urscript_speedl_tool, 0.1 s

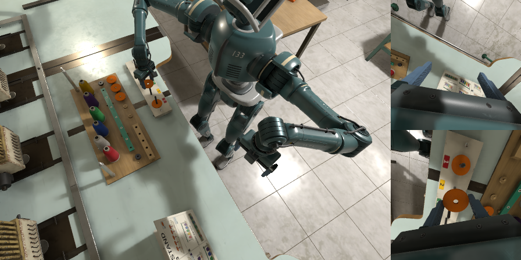R -230 938 763, 0 100 0, -54 0 -84, 58. L 201 683 240, 0 100 0, 68 0 -74, 110. Base. Camera 1068, 2 89 46, 100 -3 0

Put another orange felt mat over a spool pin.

speedl(in_tool([0.000, 0.000, 0.000, 0.00, 0.00, 0.00]), a=5) # right
rq_move(124) # right
speedl(in_tool([0.000, 0.000, 0.000, 0.00, 0.00, 0.00]), a=5) # left
rq_move(0) # left
set_base([0.000, 0.000, 0.00])
